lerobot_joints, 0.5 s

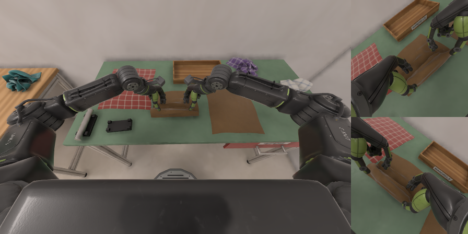R joints 69 41 -77 110 63 -68 60, 455 -65 925, -27 21 -94, 94 27 -21, 40, tips 15 19 124, 24 74 125, 6 74 125, -10 40 66, -21 39 60. L joints 64 41 -70 111 60 -72 58, 454 74 921, -26 -20 -94, -94 26 21, 40, tips 15 -19 125, 24 -74 125, 6 -74 125, -10 -40 66, -21 -39 59. Torso joints 435. Base. Head 0 58. Camera 92 0 1389, 53 0 -85, 0 -100 0
{"right_j1.pos": 69.2, "right_j2.pos": 40.6, "right_j3.pos": -76.8, "right_j4.pos": 110.4, "right_j5.pos": 62.6, "right_j6.pos": -68.4, "right_j7.pos": 60.0, "right_grip.pos": 41, "right_thumb_x.pos": 15.0, "right_thumb_y.pos": 19.2, "right_thumb_z.pos": 124.3, "right_index_x.pos": 23.5, "right_index_y.pos": 74.1, "right_index_z.pos": 125.4, "right_middle_x.pos": 6.0, "right_middle_y.pos": 73.8, "right_middle_z.pos": 125.3, "right_ring_x.pos": -9.7, "right_ring_y.pos": 40.2, "right_ring_z.pos": 66.0, "right_little_x.pos": -21.5, "right_little_y.pos": 39.1, "right_little_z.pos": 59.6, "left_j1.pos": 63.6, "left_j2.pos": 40.6, "left_j3.pos": -70.3, "left_j4.pos": 111.0, "left_j5.pos": 60.2, "left_j6.pos": -72.2, "left_j7.pos": 57.6, "left_grip.pos": 42, "left_thumb_x.pos": 15.4, "left_thumb_y.pos": -19.3, "left_thumb_z.pos": 124.7, "left_index_x.pos": 23.7, "left_index_y.pos": -74.2, "left_index_z.pos": 125.5, "left_middle_x.pos": 5.9, "left_middle_y.pos": -74.3, "left_middle_z.pos": 125.4, "left_ring_x.pos": -9.7, "left_ring_y.pos": -39.8, "left_ring_z.pos": 66.2, "left_little_x.pos": -21.2, "left_little_y.pos": -39.3, "left_little_z.pos": 59.2, "t1.pos": 434.9, "forward.pos": 0.0, "left.pos": 0.0, "turn_left.pos": 0.0, "pan.pos": 0.0, "tilt.pos": 58.0}

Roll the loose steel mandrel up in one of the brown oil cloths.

{"right_j1.pos": 64.3, "right_j2.pos": 44.2, "right_j3.pos": -80.6, "right_j4.pos": 121.3, "right_j5.pos": 38.6, "right_j6.pos": -63.9, "right_j7.pos": 70.2, "right_grip.pos": 41, "right_thumb_x.pos": 15.1, "right_thumb_y.pos": 19.6, "right_thumb_z.pos": 124.7, "right_index_x.pos": 23.5, "right_index_y.pos": 73.4, "right_index_z.pos": 125.6, "right_middle_x.pos": 6.0, "right_middle_y.pos": 74.0, "right_middle_z.pos": 125.3, "right_ring_x.pos": -9.8, "right_ring_y.pos": 40.3, "right_ring_z.pos": 66.5, "right_little_x.pos": -21.2, "right_little_y.pos": 39.1, "right_little_z.pos": 60.2, "left_j1.pos": 57.1, "left_j2.pos": 44.3, "left_j3.pos": -72.7, "left_j4.pos": 122.1, "left_j5.pos": 37.3, "left_j6.pos": -67.3, "left_j7.pos": 65.8, "left_grip.pos": 42, "left_thumb_x.pos": 15.4, "left_thumb_y.pos": -19.3, "left_thumb_z.pos": 124.7, "left_index_x.pos": 23.7, "left_index_y.pos": -74.1, "left_index_z.pos": 125.5, "left_middle_x.pos": 5.9, "left_middle_y.pos": -74.3, "left_middle_z.pos": 125.4, "left_ring_x.pos": -9.8, "left_ring_y.pos": -39.9, "left_ring_z.pos": 66.2, "left_little_x.pos": -20.4, "left_little_y.pos": -39.1, "left_little_z.pos": 59.7, "t1.pos": 433.6, "forward.pos": -0.2, "left.pos": -0.2, "turn_left.pos": 0.0, "pan.pos": 0.0, "tilt.pos": 58.0}
